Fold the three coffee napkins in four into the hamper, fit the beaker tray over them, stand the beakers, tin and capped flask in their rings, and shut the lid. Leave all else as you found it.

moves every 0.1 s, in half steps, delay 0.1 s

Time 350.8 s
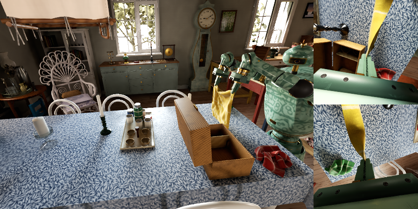C526 R616600534475597498404474492002e667568593 L621595474475597498596526509002e674567420

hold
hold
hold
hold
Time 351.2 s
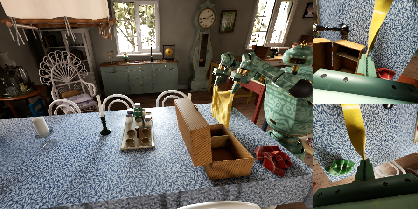C526 R616600534475597498404474492002e667568593 L621595474475597498596526509002e674567420

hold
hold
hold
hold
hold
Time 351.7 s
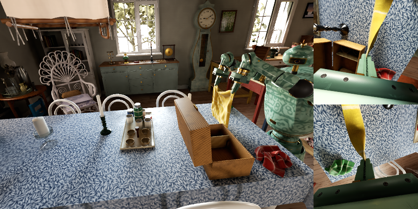C526 R616600534475597498404474492002e667568593 L621595474475597498596526509002e674567420

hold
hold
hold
R504498498 L504498498
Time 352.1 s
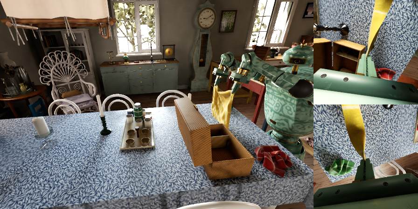C526 R616600534475597498404474492002e667568593 L621595474475597498596526509002e674567420

R518496491 L518500489
R533494484 L533502482
R544496488 L541502486
R546500498 L544504498e509498478
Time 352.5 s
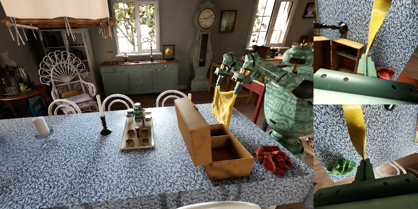C526 R620600532474597498404474492002e668567593 L625595472474597498596526509002e675566416

R544502506500500498500 L546506506498500498500e505500484
R544502506 L546506506498500496500e509494488
R546500504500500496500 L546504504
R546500504 L546504502
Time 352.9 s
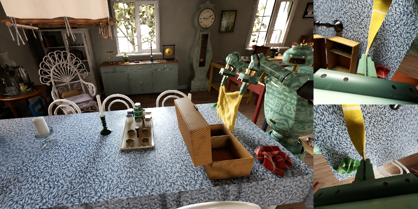C526 R630600532475597497404475492002e671565597 L635596473475597497596525509002e677566412

R546502504 L546504504502502498500
R546500504502500498500 L544504504
R546500506502500496500 L546504504500500496500
R546500504 L546506506
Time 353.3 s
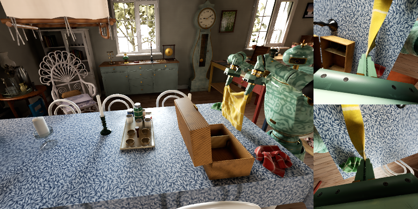C526 R639600533476597498403476492002e674563601 L645598473476597498597524508002e680564408

R544500506 L544506506
R544502506500500498500 L544506504500500498500
R546502504500500496500 L546504504500500496500
R544502504 L544504504
